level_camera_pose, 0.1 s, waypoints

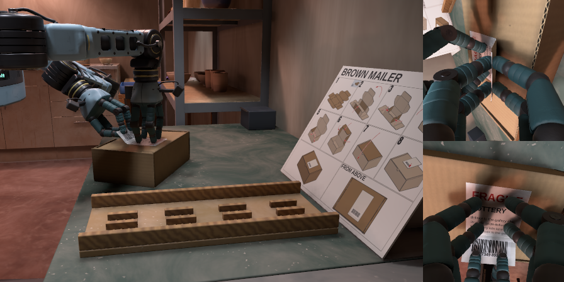R -156 210 915, 0 100 0, -14 0 -99, 25, tips 18 -21 131, 19 21 131, -19 21 131, -19 -20 130. L -219 200 931, 76 62 -21, -59 79 17, 0, tips 19 5 130, 19 -7 130, -19 -7 130, -19 4 130. Base. Camera 306, 0 24 97, 100 0 0
R461552479500600500486500401025t500500500i500500500m500500500r500500500 L445550483576562479441579517000t500500500i500500500m500500500r500500500 B500500500

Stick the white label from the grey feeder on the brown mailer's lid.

R461554478500600500487500401025m500501501r500498502 L445549483576561479441579517000t500489495i500518490m500518491r500485492
